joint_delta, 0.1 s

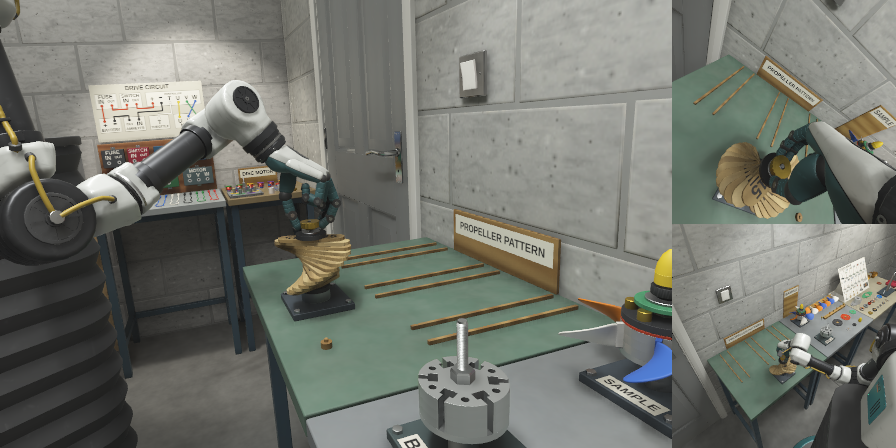R joints -3 13 118 -10 -86 40, 399 -338 155, 1 1 -100, 79 -61 0, 27, tips 16 25 125, 23 67 125, 6 68 125, -10 41 57, -21 41 52. Torso joints 460. Base. Camera -148 -867 322, 74 63 -22, 64 -77 -7

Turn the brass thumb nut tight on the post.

R583400402292389698485t501514496i499492498m499493497r500501499l500500500 B500500500
